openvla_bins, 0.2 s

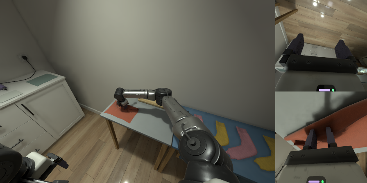R -123 131 837, 9 66 75, 74 46 -49, 30. L -261 265 256, 0 79 61, -32 58 -75, 94. Base. Camera 1445, 0 -79 -61

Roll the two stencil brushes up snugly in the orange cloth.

119 140 114 128 128 128 82 128 128 128 128 128 128 255 128 128 128
